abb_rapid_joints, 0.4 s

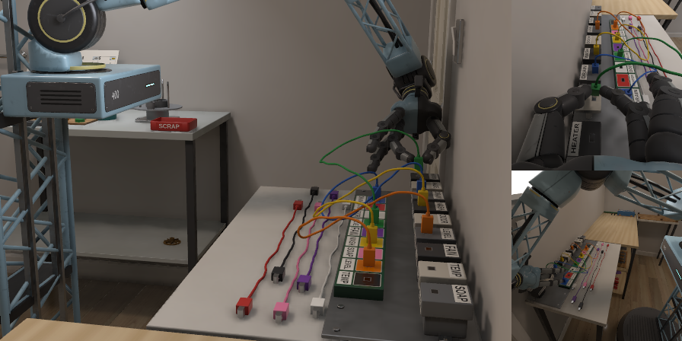R joints -15 65 21 77 115 -92 64, 768 130 116, 1 -85 -53, -100 2 -5, 12, tips 0 -21 176, 30 94 177, 0 14 178, -30 95 176. Torso joints 597. Base. Camera 673 -1274 394, -17 96 -22, 98 18 0
MoveAbsJ [-14.9,65.0,20.9,76.9,114.9,-91.5,64.4], vmax, fine, tool0;
g_MoveTo 12.1;
Set_thumb [0.0,-21.1,175.9];
Set_index [30.3,94.3,176.7];
Set_middle [0.0,14.3,177.7];
Set_ring [-30.3,94.8,176.2];
Set_torso [597.1];
Set_base [0.0,0.0,0.0];

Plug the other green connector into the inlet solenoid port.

MoveAbsJ [-14.9,65.1,20.8,77.1,114.6,-91.2,64.3], vmax, fine, tool0;
g_MoveTo 0.5;
Set_thumb [0.0,-15.0,173.9];
Set_index [30.3,95.3,175.7];
Set_middle [0.0,6.3,174.7];
Set_ring [-30.3,94.9,176.2];
Set_base [0.1,0.0,0.0];
